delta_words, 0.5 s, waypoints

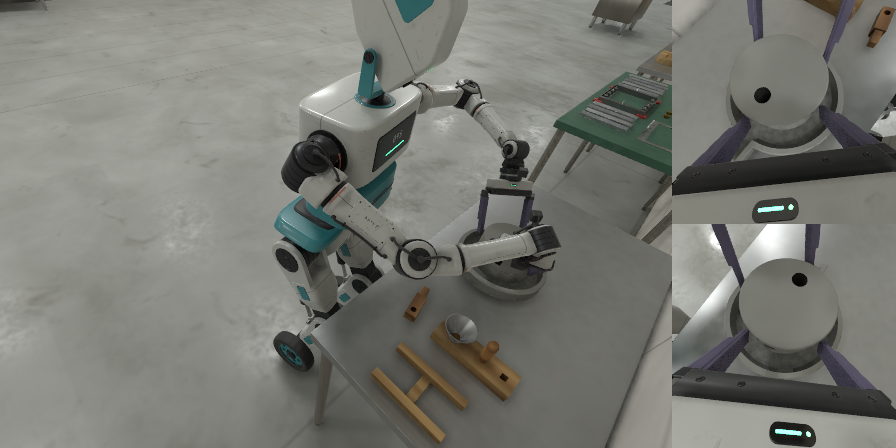R 575 749 656, 23 85 47, 90 0 -44, 128. L 606 748 792, 0 85 -53, -100 1 0, 128. Base. Camera 1599, 6 69 72, 100 -8 0

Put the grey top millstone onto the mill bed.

R down 2 away 5 tipaway 3 ccw 1 tipright 1 L left 2 up 1 near 4 tipnear 3 cw 1 close 1 B500500500
